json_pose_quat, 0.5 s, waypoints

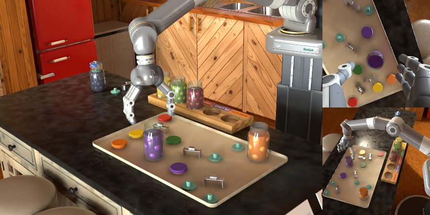R 778 -239 172, 11 13 -99, 78 -62 0, 120, tips 0 -73 176, 30 70 178, 0 70 178, -30 70 178. Base. Camera 1980 683 816, -75 -55 -38, -57 82 -5
{"arm": {"position": [0.778, -0.239, 0.172], "rotation": [0.037, -0.898, -0.432, -0.077], "gripper": 0.120, "thumb": [0.000, -0.073, 0.176], "index": [0.030, 0.070, 0.178], "middle": [0.000, 0.070, 0.178], "ring": [-0.030, 0.070, 0.178]}, "base": [0.000, 0.000, 0.000]}

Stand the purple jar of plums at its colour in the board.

{"arm": {"position": [0.778, -0.237, 0.125], "gripper": 0.089, "thumb": [0.000, -0.058, 0.176], "index": [0.030, 0.052, 0.178], "middle": [0.000, 0.052, 0.178], "ring": [-0.030, 0.053, 0.178]}}
